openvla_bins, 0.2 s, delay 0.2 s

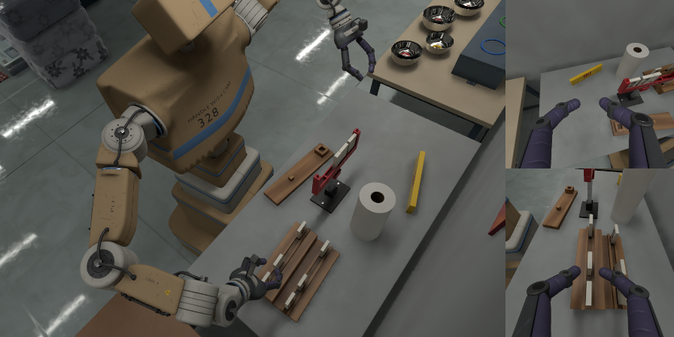R 44 262 919, 50 -11 86, 79 46 -40, 27, tips 0 -22 146, 0 22 146. L 330 -284 1018, 50 83 24, -79 55 -27, 28, tips 0 23 146, 0 -22 146. Base. Camera 1706, -10 -55 -83

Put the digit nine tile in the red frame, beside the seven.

131 128 134 128 128 128 56 128 128 128 128 128 128 128 128 128 128 128 128 57 128 128 128 128 128 128 128 128 128
